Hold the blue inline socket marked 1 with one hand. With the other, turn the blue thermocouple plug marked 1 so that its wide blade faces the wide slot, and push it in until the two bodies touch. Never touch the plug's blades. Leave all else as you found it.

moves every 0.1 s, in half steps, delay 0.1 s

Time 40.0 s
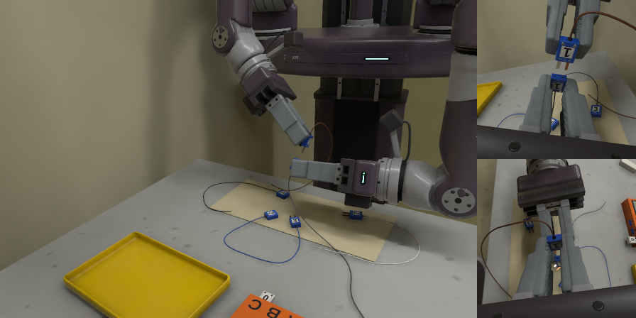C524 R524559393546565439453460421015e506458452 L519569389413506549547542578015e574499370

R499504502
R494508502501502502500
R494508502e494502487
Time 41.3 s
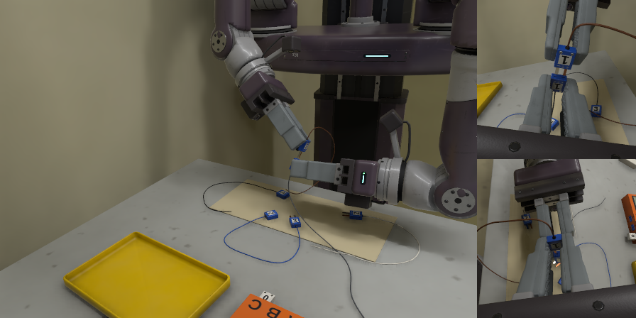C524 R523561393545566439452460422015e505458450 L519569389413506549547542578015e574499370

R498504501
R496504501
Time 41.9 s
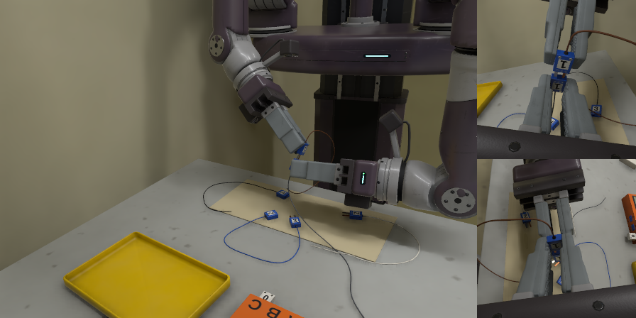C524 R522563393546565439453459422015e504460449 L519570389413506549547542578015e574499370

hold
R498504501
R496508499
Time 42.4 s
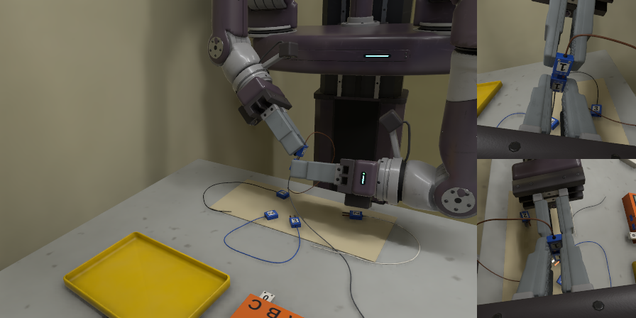C524 R522564392546565439453459422015e503461449 L519570389413506549547542578015e574499370

R494512500
R494512500
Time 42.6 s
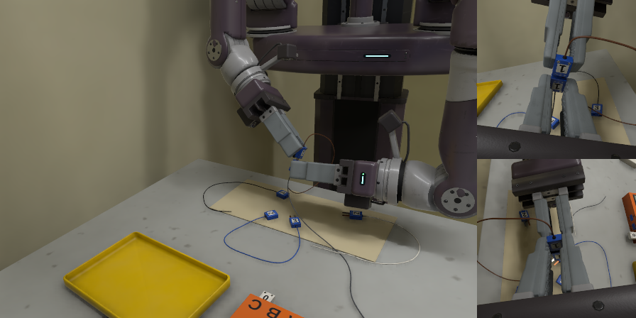C524 R521564392546564439453459422015e503461448 L519570389413507548546542578015e574499370

R496512499
R494512500
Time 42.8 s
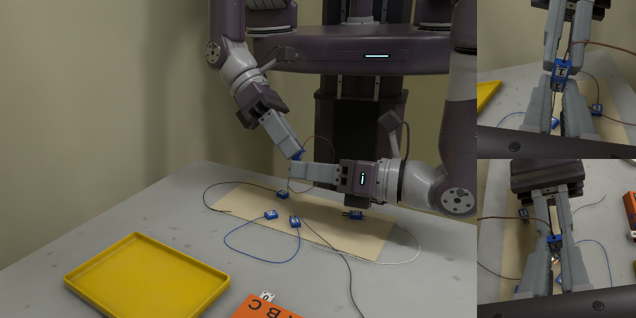C524 R521565392546564439453459422015e502462448 L519570389413506548546542578015e574499370

hold
hold
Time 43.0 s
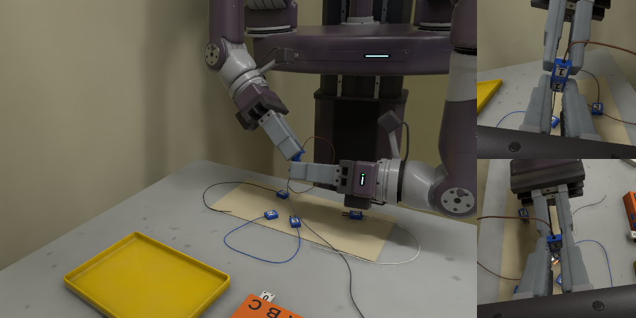C524 R521565392547564439453459422015e502463447 L519570389413507548546542578015e573499370

hold
R501502502
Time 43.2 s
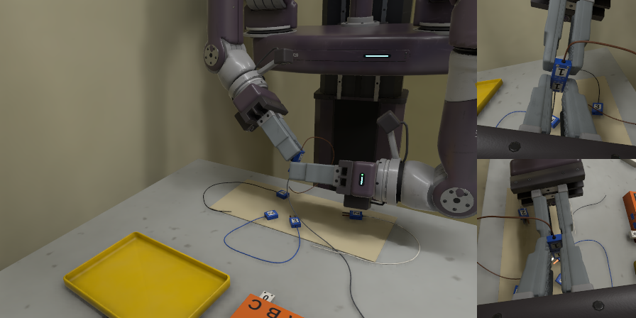C524 R520566392547564439453459422015e502463447 L519570389413507548546542578015e573499370

R503496503
R505494503
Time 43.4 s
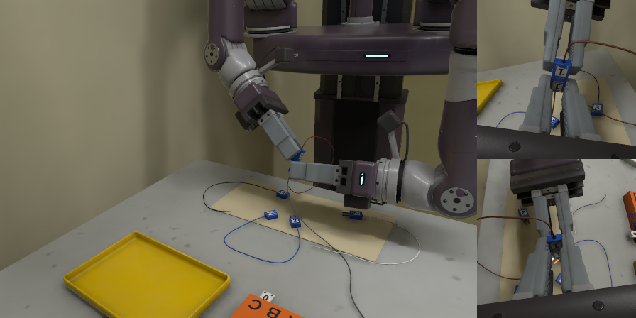C524 R521565392546564439453459422015e502462448 L519570389413506549547542578015e574499370

R505492503
hold
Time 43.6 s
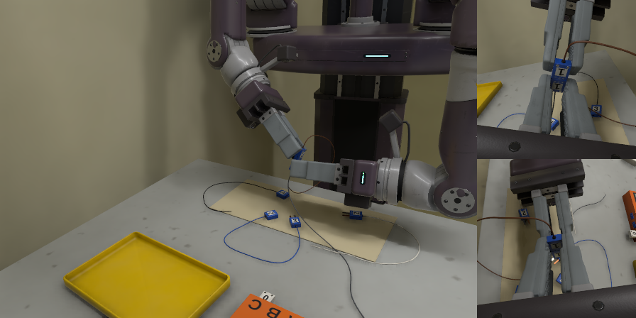C524 R521565392545565439453459422015e503462448 L519569389413505549547542578015e574499370

hold
R501496504499500498500
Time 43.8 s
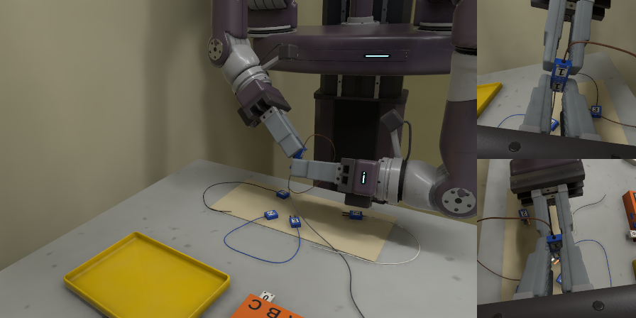C524 R521564392545565439453459422015e503461448 L519569389413505549546542578015e574499370

hold
hold
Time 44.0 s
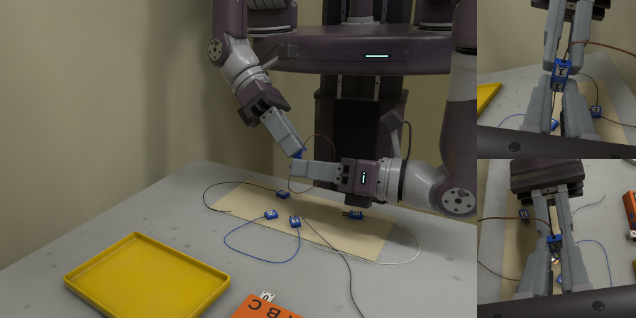C524 R521564392545565439453460422015e503461448 L519569389413505549547542578015e574499370

L500500500
R501498502500500500500
hold
hold
hold
R501498502
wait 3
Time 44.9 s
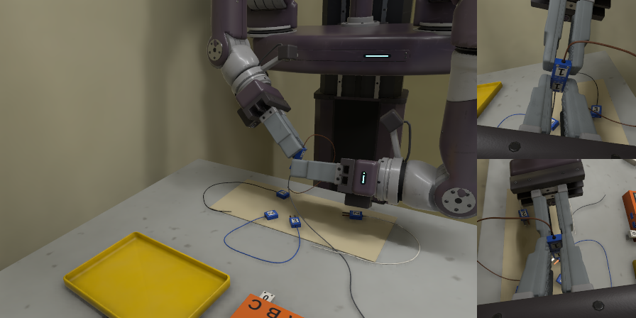C524 R521564392545565439453460422015e503461448 L519569389413505549547542578015e574499370

R501498502500500500515
hold
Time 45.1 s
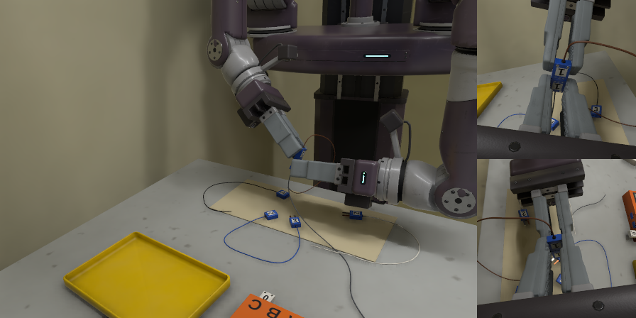C524 R521564392545565439453460422030e503461448 L519569389413505549547542578015e574499370

hold
R487488512
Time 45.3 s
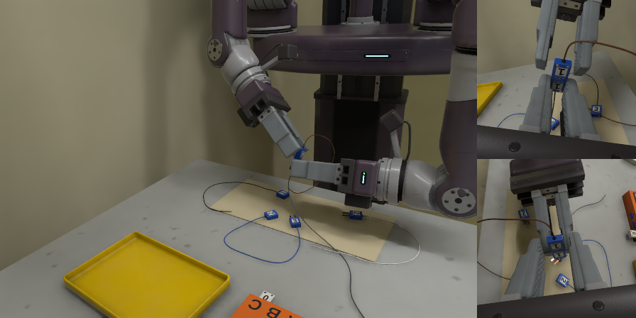C524 R521564392545565439453460422030e503461448 L519569389413506549547542578015e574499370

R465472529
R446468535 L501498504497500497500
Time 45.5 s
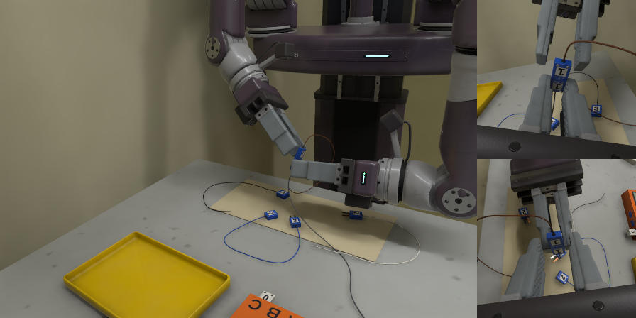C524 R519563394545565439453460422030e503460449 L519569389413505549547542578015e574499370

R433478529500500500520 L503500503493500492500
R426490518 L505502503487502485500
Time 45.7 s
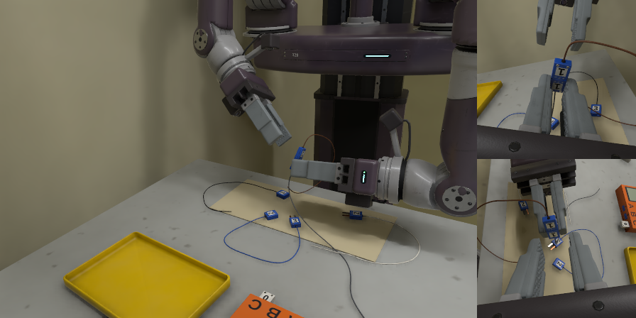C524 R513559397545565439453459422030e500457452 L519569389413508549547542578015e574498370

R424498511 L507504502479504479500
R422504505 L509506503472504471500
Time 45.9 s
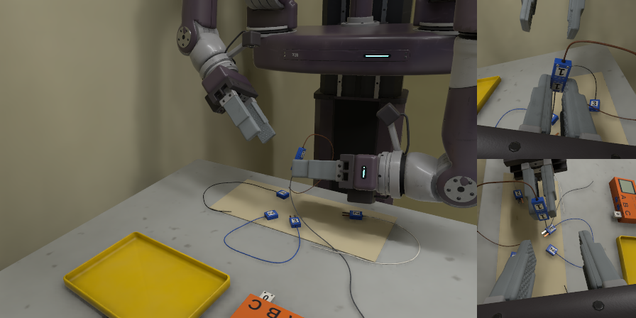C524 R503559399546565439452460422050e492457454 L520570389414518548551544574015e574492370

R421508503 L512508505469504466500
R440506503 L512510505466504462500
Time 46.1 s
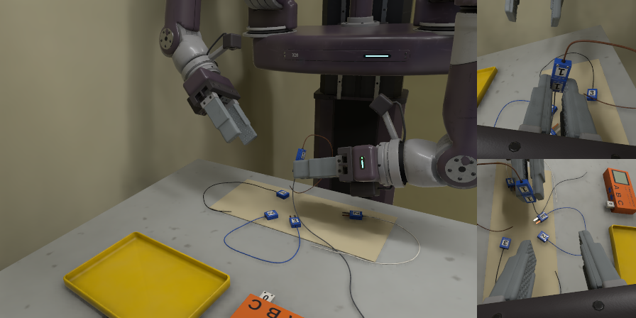C524 R497560399546565439452460422050e490457454 L521571389417530547556545570015e574488371

R472502504 L511510503465506460500
L511510503465506460500
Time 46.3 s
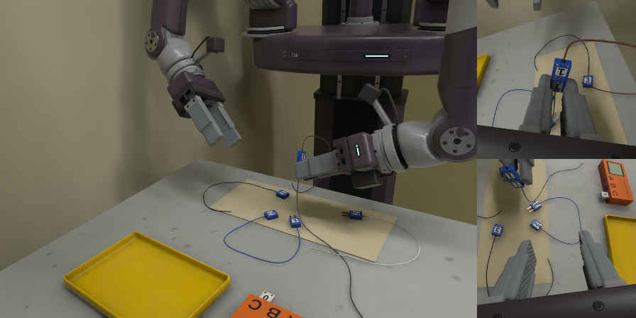C524 R491560399546565439452460422050e485459454 L522572389423547543563546563015e572480373

R502500501 L511510503465504460500
L511512503463504461500
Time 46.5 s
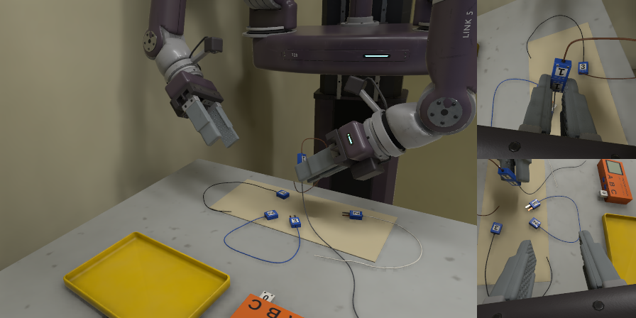C524 R491560400546565439452460422050e485459454 L523573389431562537570544556015e570472377

L509512503463504461500
L509514503465504460500
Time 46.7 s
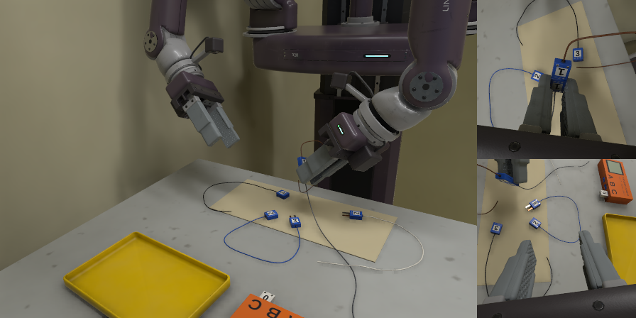C524 R491560400545565439452460422050e485459454 L524575389441576529577541550015e566465382

L509514502465504460500
L507514502463504461500
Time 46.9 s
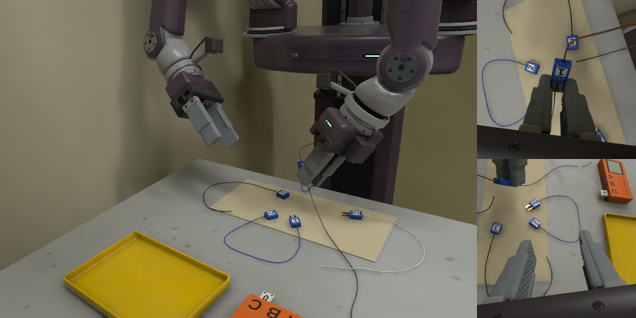C524 R491560400545565439452460422050e485459454 L525576390453586519583535544015e562460388

L507514502463504461500
L506514500463504461500
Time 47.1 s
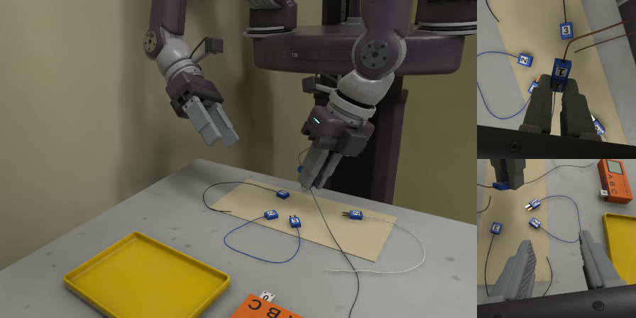C524 R491560400545565439452460422050e485459454 L526578390469595505589527537015e556456398

L504514501463504461500
L505516503465504460500
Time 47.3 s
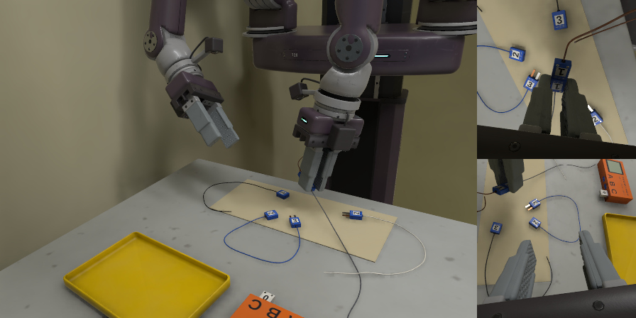C524 R491560400545565439452460422050e485459454 L526579389479598496592521534015e554456401

L506516505465504460500
L502514501467504466500e464534555
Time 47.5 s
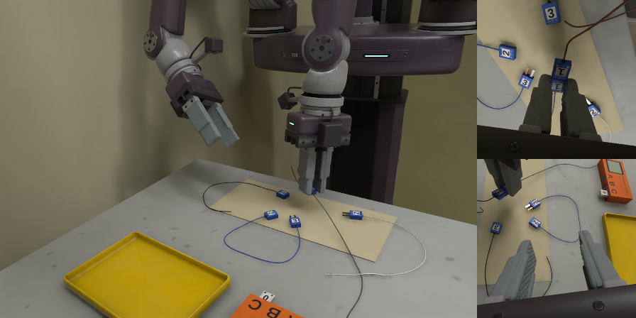C524 R491560400545565439452460422050e485459454 L527581390497598481595509530015e549460413

L500512500473504475500
R502498499 L498508501483502484500
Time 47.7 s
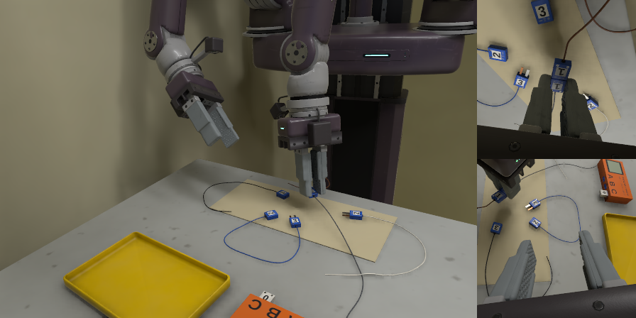C524 R491560400545565439452460422050e485459454 L527583390507595471596502528015e545463417

L501504502
L502500501498500499500
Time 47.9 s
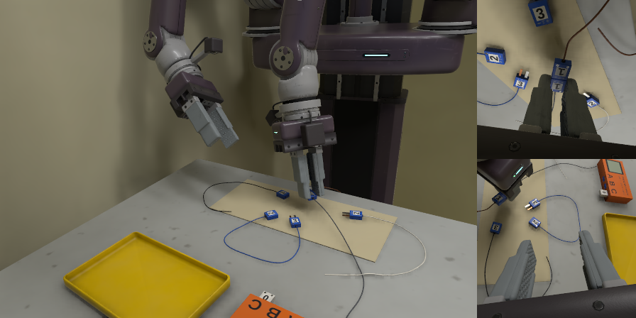C524 R491560399545565439452460422050e485459454 L527583390510594468596500528015e544465419

hold
hold
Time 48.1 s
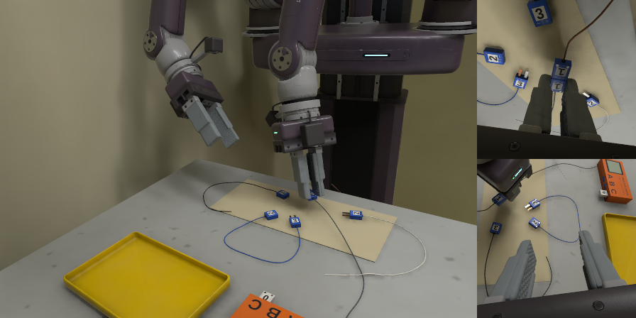C524 R491560399545565439452460422050e485459454 L527583390510594467596500528015e544465419

hold
hold
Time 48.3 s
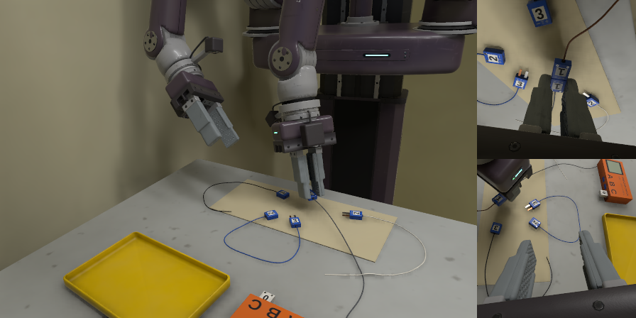C524 R491560399545565439452460422050e485459454 L527583390510594467596500528015e544465419

hold
hold
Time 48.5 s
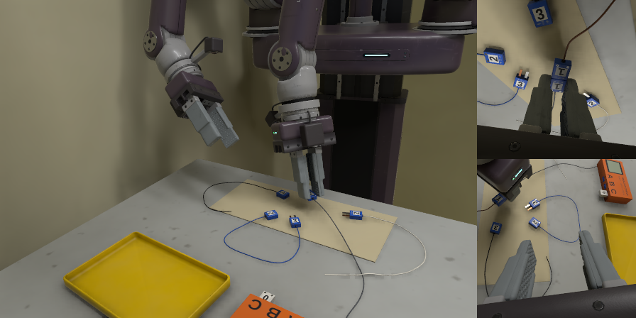C524 R491560399545565439452460422050e485459454 L527583390510594467596500528015e544465419

hold
hold
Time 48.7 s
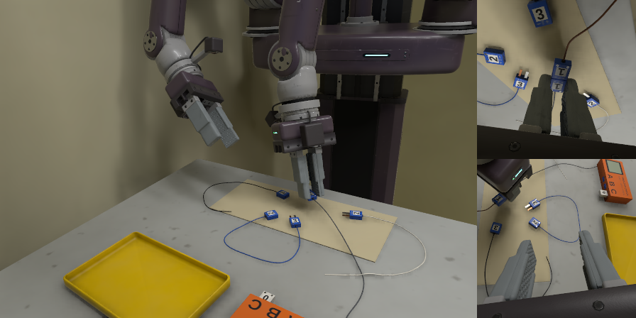C524 R491560399545565439452460422050e485459454 L527583390510594467596500528015e544465419

hold
hold
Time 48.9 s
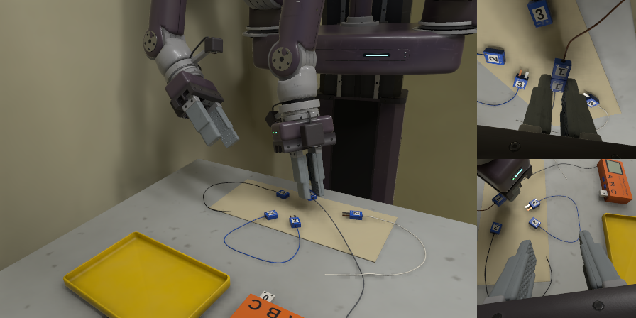C524 R491560399545565439452460422050e485459454 L527583390510594467596500528015e544465419

hold
hold
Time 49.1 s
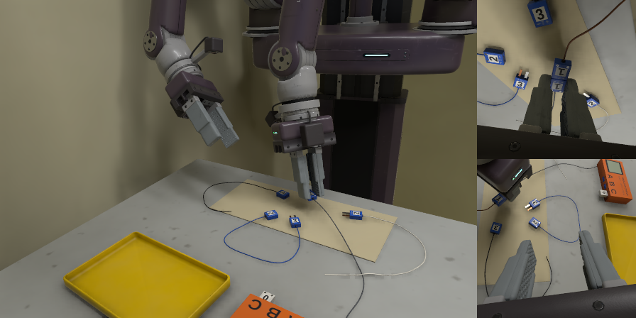C524 R491560399545565439452460422050e485459454 L527583390510594467596500528015e544465419

hold
hold
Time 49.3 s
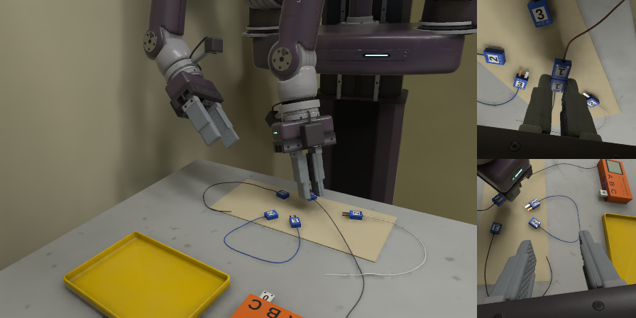C524 R491560399545565439452460422050e485459454 L527583390510594467596500528015e544465419

hold
hold
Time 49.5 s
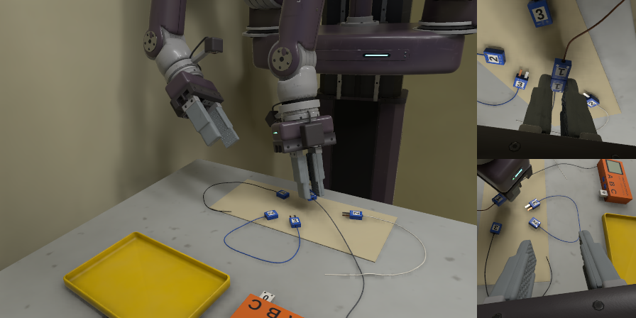C524 R491560399545565439452460422050e485459454 L527583390510594467596500528015e544465419

hold
hold
